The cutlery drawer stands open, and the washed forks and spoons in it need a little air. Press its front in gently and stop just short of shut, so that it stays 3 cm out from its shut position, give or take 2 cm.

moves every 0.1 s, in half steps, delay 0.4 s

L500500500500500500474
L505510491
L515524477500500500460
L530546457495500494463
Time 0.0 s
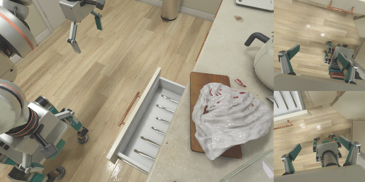C558 R439628276500600500454500411144e389566209 L452615379500600500454500411144e397540442

L547566437491500483463
L557582423485500473500
L564590415482500463463e577542503
L567592410477500458500e580544499
L570592408476500457462e582544492
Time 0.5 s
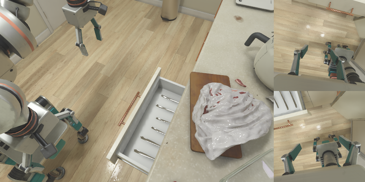C558 R439628276500600500454500411144e389566209 L454619374501600500454500411088e401539441

L570590408474500456500e587542483
L571590411474502456472e594550472
L571588413476502457500e604564469
L571584417476502457500e607576466
L571578424475502459500e602584462
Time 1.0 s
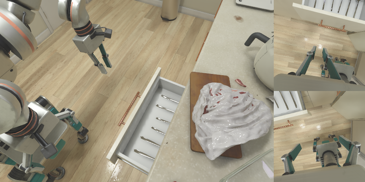C558 R439628276500600500454500411144e388566209 L468637358526596488454502411017e418546439

L572572430476502461500
L564564440479502466500
L553548456483500474500
L538530472487500481500
L521514487
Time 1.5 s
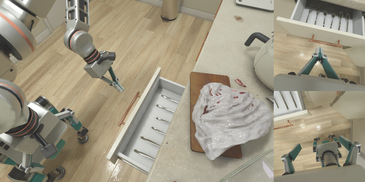C558 R439628276500600500454500411144e388566209 L483655341551582475454502411000e439556430

hold
hold
hold
hold
L503500497
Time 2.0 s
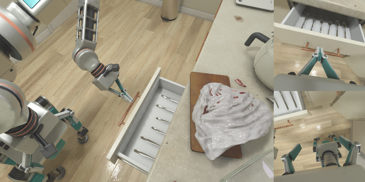C558 R439628276500600500454500411144e388566209 L491663334562571468454500411000e451569425

L510500495
L520500489
L530500484
L540500479
L550500473
L557498469
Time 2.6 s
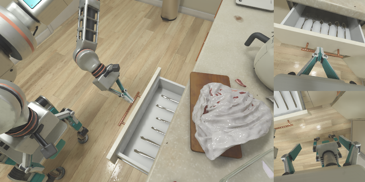C558 R439628276500600500454500411144e388566209 L492663333563571467454500411000e451570425

L562498467
L572498463
L572498463
L571498465
L571498465
